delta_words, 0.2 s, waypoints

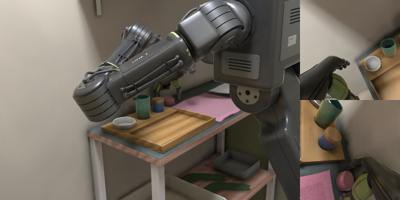R 60 513 1511, -2 98 18, -100 -1 -4, 67, tips 15 6 125, 24 87 126, 6 88 125, -10 40 66, -21 39 60. L -105 366 1140, 0 100 0, 74 0 -67, 96, tips 15 12 123, 21 -106 124, 4 -106 125, -13 -107 122, -28 -104 102. Base. Camera 544, -1 33 95, 100 4 0

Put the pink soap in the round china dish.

R right 0 tipaway 0 close 1t500502500i500498500m500498500r500500500l500500500 L right 0
